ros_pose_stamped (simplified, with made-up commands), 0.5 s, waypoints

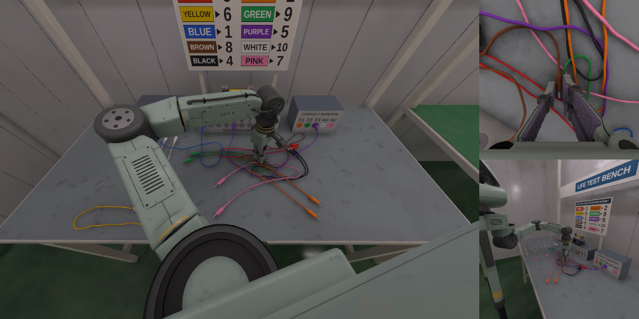R 594 -231 22, 0 0 -100, -47 88 0, 11. Base. Head -18 52. Camera 227 -23 525, 59 -19 -79, -31 -95 0
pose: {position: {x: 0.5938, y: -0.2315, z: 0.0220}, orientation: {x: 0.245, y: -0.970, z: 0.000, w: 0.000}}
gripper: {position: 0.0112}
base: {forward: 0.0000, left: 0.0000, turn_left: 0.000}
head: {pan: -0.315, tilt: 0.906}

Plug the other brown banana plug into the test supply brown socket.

pose: {position: {x: 0.5920, y: -0.2490, z: 0.0283}, orientation: {x: 0.398, y: -0.917, z: 0.000, w: 0.001}}
gripper: {position: 0.0000}
base: {forward: -0.0002, left: 0.0000, turn_left: 0.000}
